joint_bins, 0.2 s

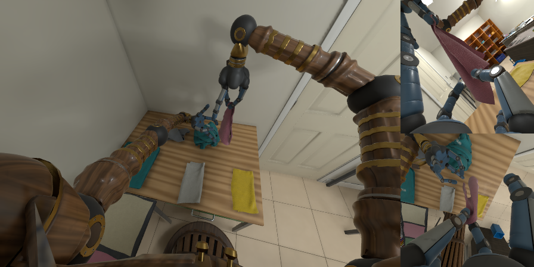R joints 26 96 -76 97 98 -103 -167, 663 -25 1279, 0 0 -100, -50 -86 0, 0, tips 0 -4 181, 115 0 177, -8 12 181, -116 0 177. L joints 13 62 -99 19 2 113 153, 716 39 1055, -43 -87 25, -90 44 -1, 32, tips 0 26 179, 145 0 158, 0 -25 178, -142 0 161. Torso joints 432. Base. Head 11 49. Camera 116 14 1673, 64 12 -76, 18 -98 0

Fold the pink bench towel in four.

128 128 128 128 128 128 128 1 128 128 128 128 128 128 128 128 128 128 128 128 134 126 139 141 115 119 132 42 128 128 128 128 128 128 128 128 128 127 128 128 128 128 128 128 128 128
